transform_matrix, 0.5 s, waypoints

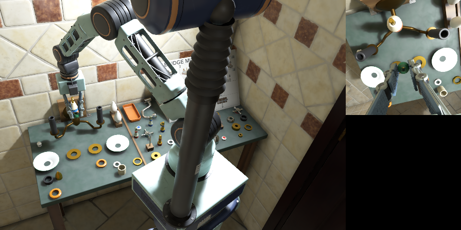R 571 116 183, 0 0 -100, -26 -97 0, 25. Base. Camera -355 473 1049, 53 -52 -67, -64 -76 9
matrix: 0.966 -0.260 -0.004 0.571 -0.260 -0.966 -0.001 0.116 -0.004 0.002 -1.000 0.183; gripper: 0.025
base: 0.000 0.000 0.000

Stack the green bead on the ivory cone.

matrix: 0.966 -0.260 0.001 0.653 -0.260 -0.966 0.000 0.089 0.001 0.000 -1.000 0.228; gripper: 0.019
